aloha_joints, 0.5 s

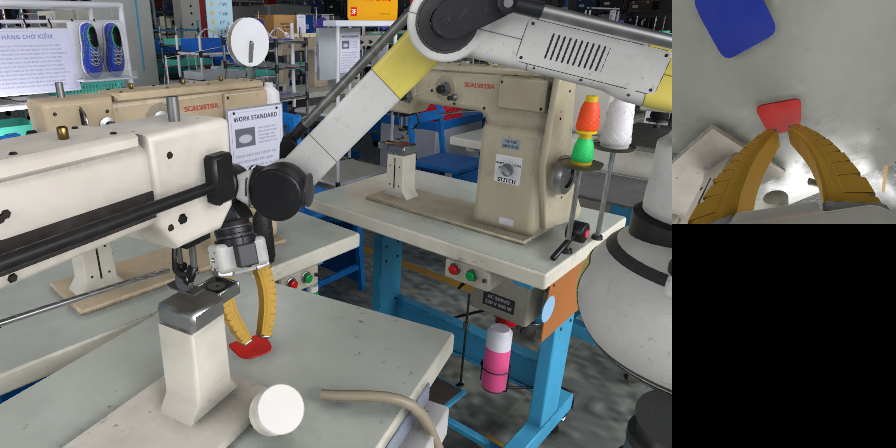R joints -32 77 136 15 104 -132, 539 399 817, -33 8 -94, -24 -97 0, 15. Torso joints 228. Camera -91 836 1308, 66 -66 -36, -71 -71 0
[-0.567, 1.342, 2.374, 0.254, 1.807, -2.306, 0.13, 0.228]

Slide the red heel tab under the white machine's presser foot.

[-0.564, 1.372, 2.382, 0.255, 1.805, -2.300, 0.13, 0.228]
